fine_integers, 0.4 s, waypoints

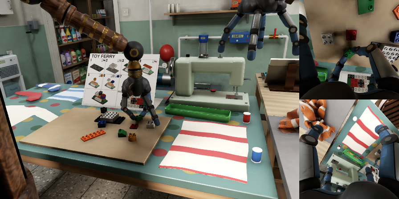R 648 -363 1102, 0 0 -100, 0 100 0, 195, tips 0 -110 179, 109 0 179, 0 109 179, -109 0 179. L 609 84 803, 0 0 -100, -91 42 0, 27, tips 0 24 178, 141 0 161, 0 -22 177, -140 0 163. Camera -168 -441 1225, 81 48 -35, 49 -87 -5
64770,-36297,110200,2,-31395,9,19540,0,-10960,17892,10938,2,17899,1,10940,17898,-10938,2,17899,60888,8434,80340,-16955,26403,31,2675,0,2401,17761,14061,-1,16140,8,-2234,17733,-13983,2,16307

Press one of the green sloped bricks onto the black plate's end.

64788,-36256,110199,-7,-31396,0,19540,0,-10955,17894,10935,2,17900,1,10935,17900,-10935,2,17900,59762,12230,82494,-18804,25118,23,1017,0,416,16674,12856,-1,16959,8,528,16039,-12924,2,17104
